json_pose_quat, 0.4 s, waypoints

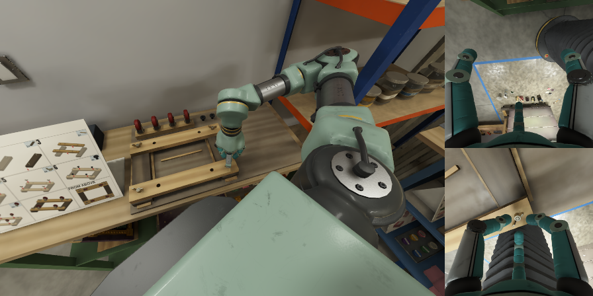R 313 -300 103, 0 0 -100, -98 -21 0, 30, tips 0 -23 147, 20 11 146, -20 12 146. L 346 395 282, 0 0 -100, 0 -100 0, 142, tips 0 82 147, 71 -41 147, -71 -41 147. Base. Head -42 52. Camera 79 -51 603, 45 -42 -79, -68 -74 0
{"right": {"position": [0.313, -0.300, 0.103], "rotation": [0.003, -0.777, 0.630, 0.000], "gripper": 0.030, "thumb": [0.000, -0.023, 0.147], "index": [0.020, 0.011, 0.146], "middle": [-0.020, 0.012, 0.146]}, "left": {"position": [0.346, 0.395, 0.282], "rotation": [0.001, 1.000, 0.000, -0.001], "gripper": 0.142, "thumb": [0.000, 0.082, 0.147], "index": [0.071, -0.041, 0.147], "middle": [-0.071, -0.041, 0.147]}, "base": [0.000, 0.000, 0.000], "head": [-0.741, 0.908]}

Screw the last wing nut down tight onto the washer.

{"right": {"position": [0.310, -0.302, 0.102], "rotation": [0.002, -0.780, 0.625, 0.001], "middle": [-0.019, 0.012, 0.146]}, "base": [0.000, 0.000, -0.001], "head": [-0.736, 0.907]}
